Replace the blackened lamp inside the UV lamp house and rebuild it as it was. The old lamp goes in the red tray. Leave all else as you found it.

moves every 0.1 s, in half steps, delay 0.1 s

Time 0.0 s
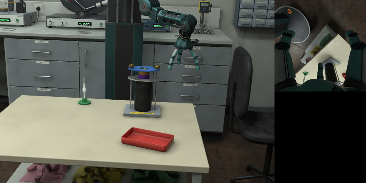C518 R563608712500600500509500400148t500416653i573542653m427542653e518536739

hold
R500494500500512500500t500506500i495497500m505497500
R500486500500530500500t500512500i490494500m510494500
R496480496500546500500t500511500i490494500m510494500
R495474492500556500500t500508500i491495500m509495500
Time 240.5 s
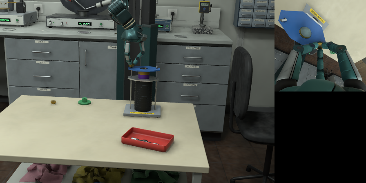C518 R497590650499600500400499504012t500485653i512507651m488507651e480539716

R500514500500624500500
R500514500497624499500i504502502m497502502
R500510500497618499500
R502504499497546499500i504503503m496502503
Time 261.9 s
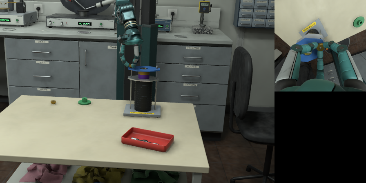C518 R497594650500600500463501593017t500483652i516509653m486508651e484548732

hold
hold
Rt500517491i474485484m521488487
R496500505t500506497i491494496m508496496
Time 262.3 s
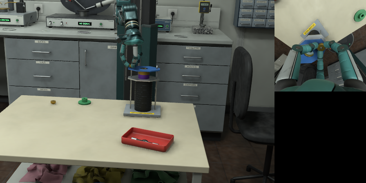C518 R497594650500600500472500596017t500485651i517510653m486508651e485548732

Rt500499500i501500500m499500500
R495500503t500499500
Rt500499500i501501500m499501500
Rt500499499i502501499m499501499
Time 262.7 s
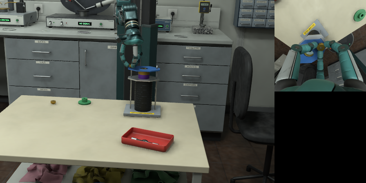C518 R497594650500600500472500596022t500482652i518511653m484509652e485548732

R498500501t500496500i505503500m495503500
R498492501500498500500t500493500i505503500m493504501
R500470500500490500500t500493500i503502500
R498456501500482500500t500497500m498501501
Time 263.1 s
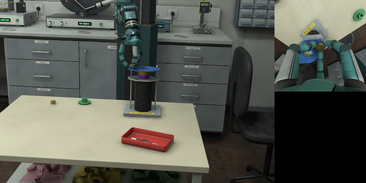C518 R497593651500600500472500596031t500477652i522513653m480512652e485548732

R494462501500482500500
R480482504502486499500
R449506510502496499500
R418524518500504500500
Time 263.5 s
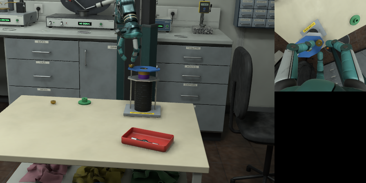C518 R495586651500600500461500592036t500474652i523513653m477513653e484547731

R402534522500510500500
R396534523500510500500
R394534524500510500500
R396534523500510500500
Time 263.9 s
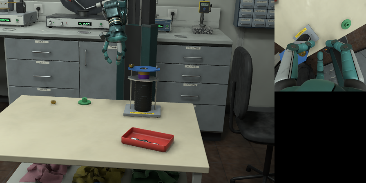C518 R476592655500600500466500594036t500474652i523513653m478513653e477549736

R396536523500510500500
R396536523501510502500
R396536523501512502500
R395534521499510503500
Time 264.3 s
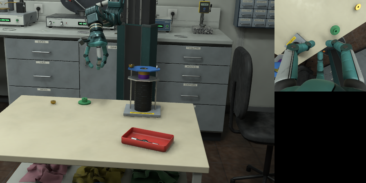C518 R454600660500600500473500596036t500474652i523513653m478513653e471550739

R396534523498510501500
R396534523500510500500
R396534523500510500500
R395534521501510502500
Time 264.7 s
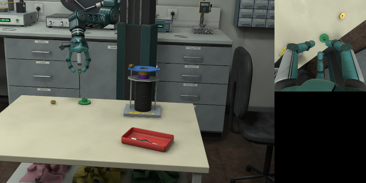C518 R432607665501600500480500598036t500474652i523513653m478513653e463549738

R396534523501510502500
R400534521499510503500
R412530519498510501500
R431522515
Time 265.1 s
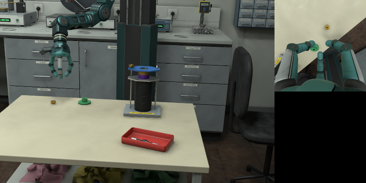C518 R410614670500600500488500599036t500474652i523513653m478513653e452544735

R464510509501504502500
R490504503
R503500501
hold
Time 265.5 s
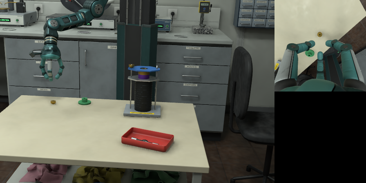C518 R401617672500600500491500600036t500474652i523513653m478513653e445540733

R502502499
R500512500e500512500
R500528500e500528500
R500544500e498540501
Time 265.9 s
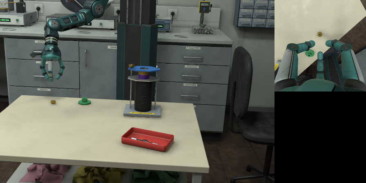C518 R401618672499600500491500600036t500474652i523513653m478513653e446541733

R500552500e496542497
R499552498e496542497
R500546500e500544500
R500542500e500544500
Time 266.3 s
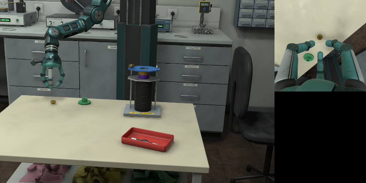C518 R401629672500600500491500600036t500474652i523513653m478513653e445549732

R500540500e501544502
R500532500e502546503
Re505532504
hold
